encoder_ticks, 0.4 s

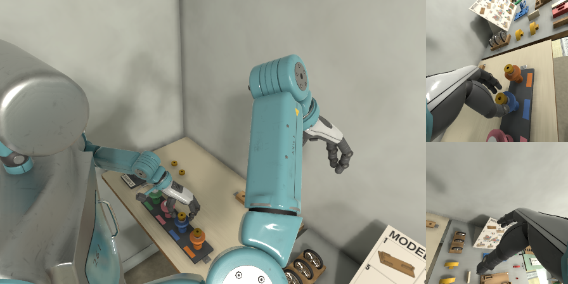R joints 102 6 -55 75 51 -108 53, 552 -30 1295, 0 0 -100, 100 0 0, 96, tips 15 -12 123, 21 106 124, 4 106 125. L joints -15 43 -10 137 23 -66 23, 327 243 890, 0 -1 -100, -96 28 0, 40, tips 15 -20 124, 24 -74 126, 6 -74 125. Torso joints 371. Base. Camera 261 -415 1670, 19 79 -59, 98 -22 3
3209,2114,1422,2898,2632,816,2653,96,15,-12,123,21,106,124,4,106,125,1874,2542,1931,3611,2307,1293,2304,40,15,-20,124,24,-74,126,6,-74,125,371,0,0,2048

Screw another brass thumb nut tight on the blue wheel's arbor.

3209,2114,1422,2898,2632,816,2653,96,15,-12,123,21,106,124,4,106,125,1871,2543,1932,3612,2308,1295,2305,30,15,-25,124,24,-68,126,6,-70,125,371,0,0,2048
